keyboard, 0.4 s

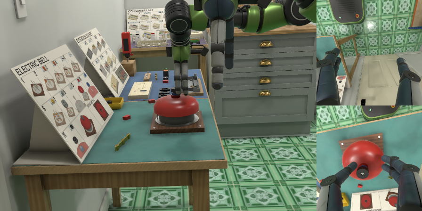R 61 306 1156, 0 100 -3, -13 -3 -99, 56, tips 0 -37 146, 12 36 147, -12 36 147. L 99 140 637, 0 100 0, -22 0 -98, 126, tips 0 75 145, 12 -74 147, -12 -74 147. Base. Camera 1255, -2 30 95, 100 6 0

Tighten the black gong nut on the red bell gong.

R> a17 f2 w12 i1 q15 x22 thumb 0 15 -3 index 0 -12 -2 middle 0 -12 -2
